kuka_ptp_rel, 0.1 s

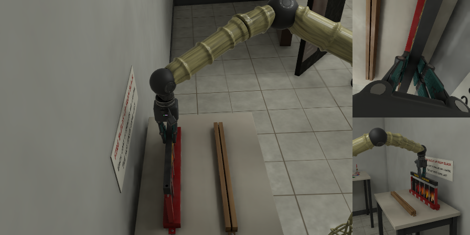R joints 115 15 57 74 -59 -75 -57, 883 -10 209, 0 -1 -100, 97 24 0, 21. Torso joints 626. Base. Camera 578 829 1009, 24 -74 -63, -96 -25 -7

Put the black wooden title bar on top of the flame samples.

PTP_REL {A1 -0.11, A2 -0.05, A3 -0.09, A4 0.02, A5 -0.03, A6 0.16, A7 0.03}
GRIP(0.0)
